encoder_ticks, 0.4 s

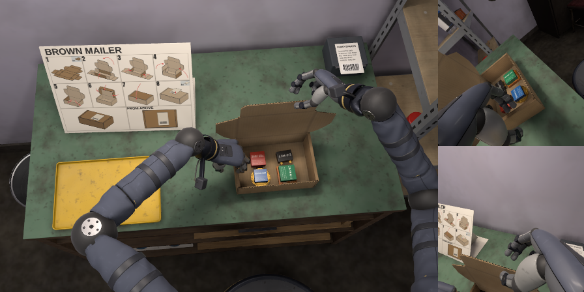R joints 63 22 -34 95 53 -82 58, 626 -40 314, 0 61 -79, 100 1 1, 27, tips 15 26 124, 24 68 125, 7 68 125, -10 40 66, -22 39 60. L joints 86 46 -99 93 116 -53 -54, 520 134 99, 0 1 -100, -1 100 1, 35, tips 15 -22 125, 24 -72 125, 6 -72 125, -10 -40 66, -21 -39 60. Torso joints 681. Base. Camera 145 201 1266, 36 -3 -93, -8 -100 0
2764,2294,1665,3130,2655,1113,2711,27,15,26,124,24,68,125,7,68,125,-10,40,66,-22,39,60,3025,2567,921,3102,3369,1444,1429,35,15,-22,125,24,-72,125,6,-72,125,-10,-40,66,-21,-39,60,681,0,0,2048

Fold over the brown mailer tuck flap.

2731,2301,1661,3140,2641,1137,2705,18,15,30,124,24,64,125,7,62,125,-10,41,66,-21,40,60,3010,2566,920,3099,3362,1453,1423,35,15,-22,125,24,-72,125,6,-72,126,-10,-40,65,-21,-39,60,681,0,0,2048
